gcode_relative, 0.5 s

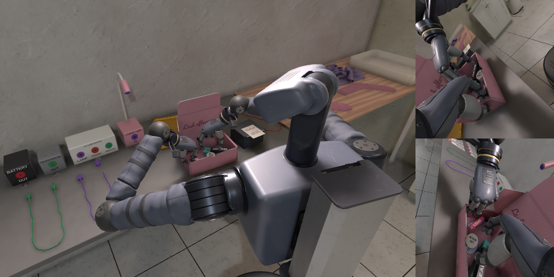R 505 89 891, 1 1 -100, 38 93 2, 50, tips 15 14 124, 24 79 125, 7 79 126, -10 40 66, -22 39 60. L 471 201 865, 17 4 -99, -23 97 0, 5, tips 15 -38 124, 24 -56 126, 6 -58 126, -10 -43 56, -22 -42 51. Base. Camera -374 340 1588, 78 -21 -58, -28 -96 -2

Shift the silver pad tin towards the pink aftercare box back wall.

T1 G91 G1 X-2.5 Y0.6 Z-9.1 A0.3 B3.3 C-1.0 S64.7
T1 M100 (thumb) -0.2 -6.9 0.0
T1 M100 (index) 0.0 8.0 0.0
T1 M100 (middle) 0.0 7.3 0.0
T2 G91 G1 X0.0 Y0.0 Z0.0 A0.0 B0.0 C0.0 S0.0
